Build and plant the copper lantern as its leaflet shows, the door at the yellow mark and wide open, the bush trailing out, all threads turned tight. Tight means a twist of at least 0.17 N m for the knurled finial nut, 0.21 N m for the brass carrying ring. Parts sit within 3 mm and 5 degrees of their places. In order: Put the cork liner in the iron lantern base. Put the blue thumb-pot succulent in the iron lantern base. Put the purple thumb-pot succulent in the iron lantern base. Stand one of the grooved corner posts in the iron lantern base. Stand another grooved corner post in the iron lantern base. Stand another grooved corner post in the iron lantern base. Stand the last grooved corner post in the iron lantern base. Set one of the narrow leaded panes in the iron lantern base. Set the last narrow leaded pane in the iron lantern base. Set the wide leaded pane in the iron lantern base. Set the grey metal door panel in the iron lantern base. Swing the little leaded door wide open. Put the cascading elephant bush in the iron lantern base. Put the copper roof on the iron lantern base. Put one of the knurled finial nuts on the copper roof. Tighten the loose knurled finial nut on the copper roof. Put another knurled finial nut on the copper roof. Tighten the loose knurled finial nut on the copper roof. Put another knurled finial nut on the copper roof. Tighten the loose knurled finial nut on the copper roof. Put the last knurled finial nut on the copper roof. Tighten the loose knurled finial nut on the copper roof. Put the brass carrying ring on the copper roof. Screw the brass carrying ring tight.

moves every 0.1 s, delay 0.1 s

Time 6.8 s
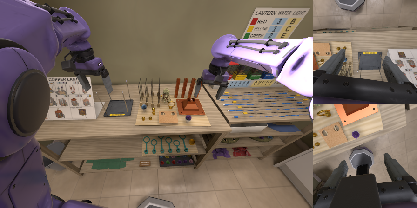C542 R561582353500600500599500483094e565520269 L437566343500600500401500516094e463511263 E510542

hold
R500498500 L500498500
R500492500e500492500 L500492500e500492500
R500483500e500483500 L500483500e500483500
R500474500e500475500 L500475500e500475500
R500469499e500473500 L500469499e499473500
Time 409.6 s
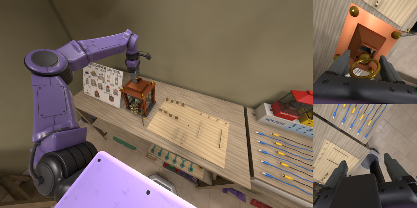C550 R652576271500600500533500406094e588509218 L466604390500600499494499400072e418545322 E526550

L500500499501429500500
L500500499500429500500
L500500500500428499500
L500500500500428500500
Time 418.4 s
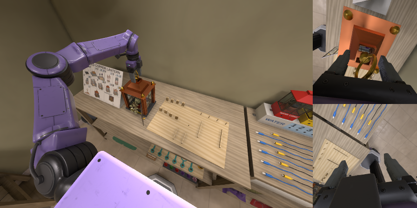C550 R652576271500600500533500406094e588509218 L467604391500600500533500594072e417547323 E526550

hold
L500500499500500500460
L500500499500500500460
L500500500500500500460
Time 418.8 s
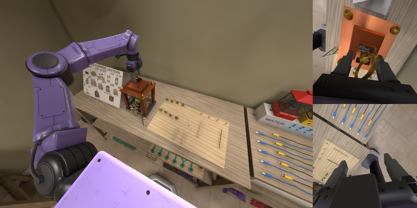C550 R652576271500600500533500406094e588509218 L467604390500600500533500594042e417547323 E526550

L500499500500500500468
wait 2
L500500500500504500500
L500500500500523500500
L500500500500546500500
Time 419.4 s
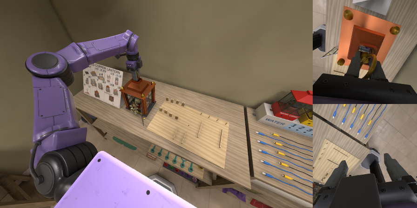C550 R652576271500600500533500406094e588509218 L467604390500600500534500594025e417547322 E526550

L500500499500561500500
L500500499500567500500
L500500500500568500500
L500500500500568500500
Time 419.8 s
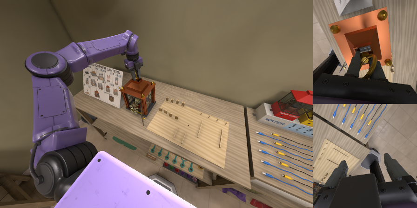C550 R652576271500600500533500406094e588509218 L467604390500600500584500555025e417547322 E526550

L500500500500568500500
L500500500500568500500
L500500500500568500500
L500500500500567500500
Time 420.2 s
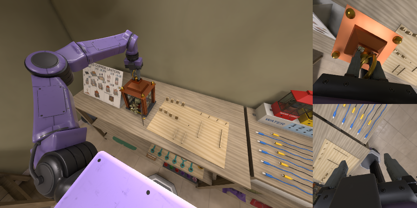C550 R652576271500600500533500406094e588509218 L466604390500600500597500474025e417546322 E526550

L500500500500567500500
L500500500500568500500
L500500500500568500500
L500500500501568500500
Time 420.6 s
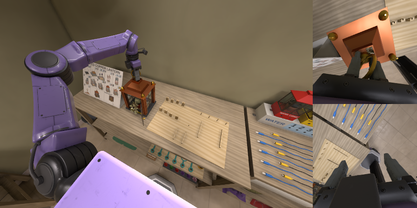C550 R652576271500600500533500406094e588509218 L466604390500600499546499411025e418546322 E526550

L500500500501568500500
L500500500501568500500
L500500500501568500500
L500500500501568500500
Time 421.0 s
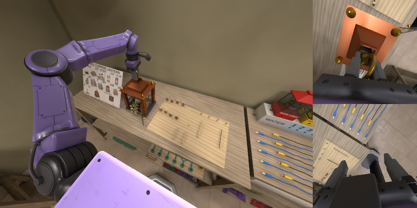C550 R652576271500600500533500406094e588509218 L466604390500600499464499407025e418545322 E526550

L501500500501568500500
L501500500500564500500
L500500500500544500500
L500500500500522500500
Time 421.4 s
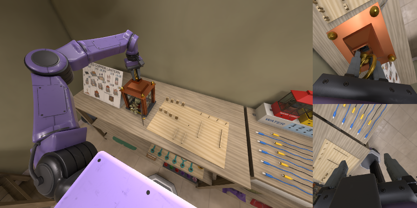C550 R652576271500600500533500406094e588509218 L466604391499600500407499463025e419545322 E526550

hold
hold
hold
L500499499500478500540
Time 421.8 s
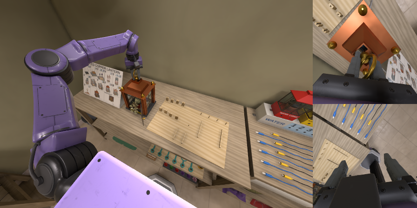C550 R652576271500600500533500406094e588509218 L466604391499600500402499482025e419545322 E526550

L500499499500456500540
L500499500500440500533
L500500500500436500500
L500500500501436500500
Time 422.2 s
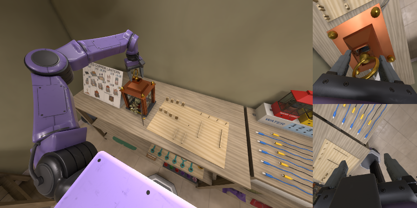C550 R652576271500600500533500406094e588509218 L466604391499600499418499443072e419545322 E526550

L500500499501436500500
L500500499501436500500
L499500500500436499500
L500500500500436499500
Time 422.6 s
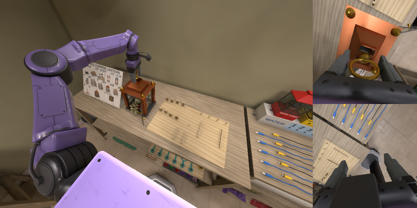C550 R652576271500600500533500406094e588509218 L466604390499600500483500401072e418545322 E526550

L500500500500439500500
L500500500500457500500
hold
hold
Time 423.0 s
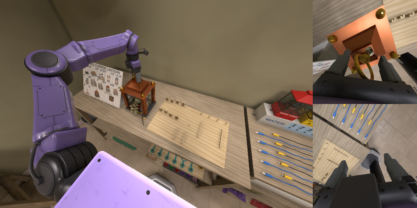C550 R652576271500600500533500406094e588509218 L466604390500600500552500415072e418546322 E526550

hold
hold
L500500499500500500497
L500500499500500500496
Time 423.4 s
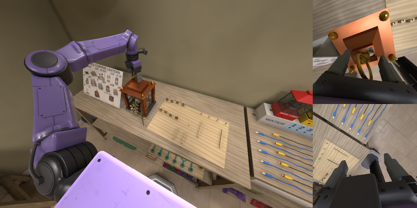C550 R652576271500600500533500406094e588509218 L466604391500600500557500418072e418546322 E526550

L500500500500500500497
hold
L500500500500500500497
hold
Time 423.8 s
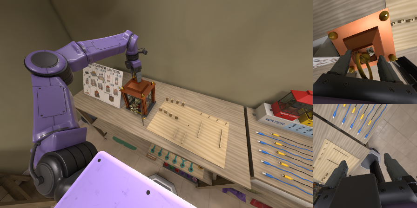C550 R652576271500600500533500406094e588509218 L466604391500600500557500418063e418546322 E526550

L500500500500500500497
hold
L500499500500500500497
hold
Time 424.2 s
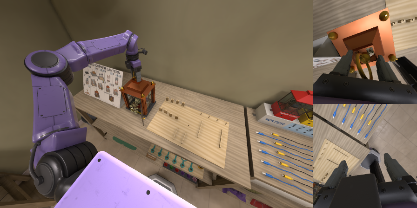C550 R652576271500600500533500406094e588509218 L466604391500600500557500418057e418546322 E526550

L500500500500500500497
hold
L500500500500500500497
hold
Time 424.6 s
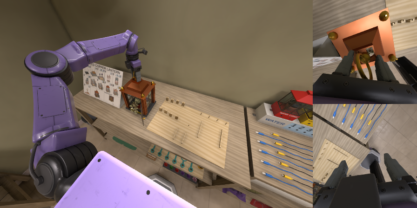C550 R652576271500600500533500406094e588509218 L466604391500600500557500418051e418546322 E526550

L500500499500500500497
hold
L500500500500500500497
hold
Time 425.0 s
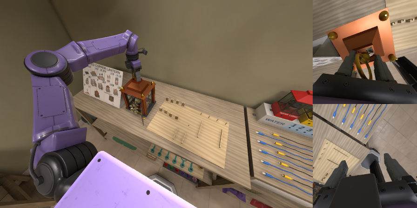C550 R652576271500600500533500406094e588509218 L466604390500600500557500418045e418546322 E526550

L500500500500500500497
hold
L500500500500500500497
hold
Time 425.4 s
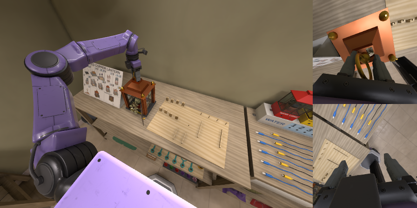C550 R652576271500600500533500406094e588509218 L466604390500600500557500418039e418546322 E526550

L500499500500500500497
hold
L500500500500500500497
hold
